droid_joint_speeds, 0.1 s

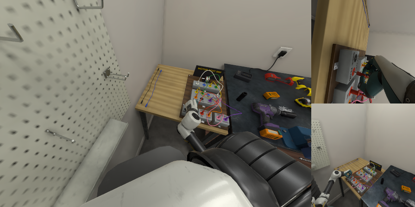R joints -24 18 117 -42 -59 7, 326 -435 74, 3 -81 -59, 100 0 5, 0, tips 19 35 106, 19 56 108, 6 45 63, -10 43 56, -22 42 50. Torso joints 422. Base. Head -22 53. Camera 60 -32 666, 55 -22 -81, -37 -93 0

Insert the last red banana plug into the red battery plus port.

[0.00, -0.06, 0.02, -0.03, 0.00, -0.04, 1.00, 0.000, 0.000, 0.000, 0.000, 0.000, 0.000, 0.000, 0.000, 0.000, 0.000, 0.000, 0.000, 0.000, 0.000, 0.000, 0.000, 0.000, 0.000, 0.00, 0.00, 0.00]
